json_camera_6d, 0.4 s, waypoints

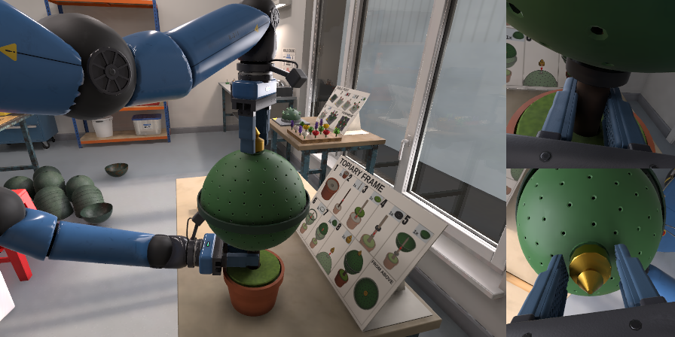R 3 -52 588, -1 92 39, -45 34 -82, 50. L 1 205 696, 100 4 4, 2 38 -92, 29. Base. Camera 595, 1 -92 -39
{"right": {"position": [0.003, -0.052, 0.588], "rotation": [0.892, 0.183, -0.413, -0.451, 0.341, -0.825], "gripper": 0.050}, "left": {"position": [0.001, 0.205, 0.696], "rotation": [0.052, -0.923, -0.382, 0.017, 0.384, -0.923], "gripper": 0.029}, "base": [0.000, 0.000, 0.000]}

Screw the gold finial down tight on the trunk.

{"right": {"position": [0.003, -0.053, 0.588], "rotation": [0.932, -0.132, 0.339, 0.363, 0.362, -0.858], "gripper": 0.010}, "left": {"position": [0.000, 0.205, 0.697], "rotation": [0.054, -0.922, -0.383, 0.018, 0.384, -0.923], "gripper": 0.000}, "base": [0.000, 0.000, 0.000]}
